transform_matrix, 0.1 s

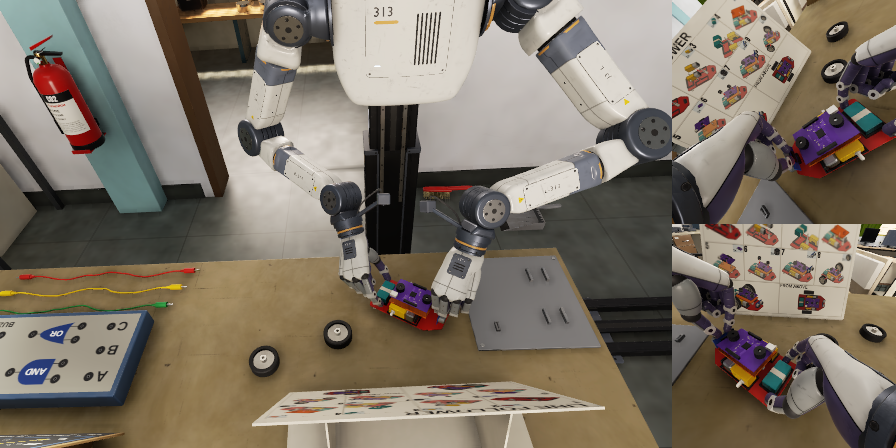R 379 -60 25, 16 51 -85, 96 -27 2, 34, tips 20 14 124, 17 84 125, 6 44 73, -10 40 65, -22 40 58. L 451 57 58, 0 1 -100, -85 53 0, 0, tips 15 -37 124, 16 -57 125, 6 -44 74, -10 -41 66, -21 -39 60. Base. Camera 932 -107 771, -72 -5 -70, -1 100 -7
right matrix: 0.219 0.963 0.156 0.379 0.820 -0.268 0.505 -0.060 0.528 0.017 -0.849 0.025; gripper: 0.034; thumb: 0.020 0.014 0.124; index: 0.017 0.084 0.125; middle: 0.006 0.044 0.073; ring: -0.010 0.040 0.065; little: -0.022 0.040 0.058
left matrix: -0.531 -0.847 0.004 0.451 -0.847 0.531 0.005 0.057 -0.007 -0.001 -1.000 0.058; gripper: 0.000; thumb: 0.015 -0.037 0.124; index: 0.016 -0.057 0.125; middle: 0.006 -0.044 0.074; ring: -0.010 -0.041 0.066; little: -0.021 -0.039 0.060
base: 0.000 0.000 0.000

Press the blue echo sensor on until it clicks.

right matrix: 0.208 0.970 0.125 0.380 0.845 -0.242 0.476 -0.062 0.492 0.007 -0.871 0.036; gripper: 0.047; thumb: 0.019 0.002 0.124; index: 0.016 0.095 0.125; middle: 0.006 0.044 0.072; little: -0.021 0.040 0.058
left matrix: -0.538 -0.842 0.028 0.451 -0.842 0.539 0.012 0.061 -0.025 -0.017 -1.000 0.071; thumb: 0.017 -0.038 0.124; index: 0.015 -0.058 0.126; ring: -0.010 -0.040 0.066
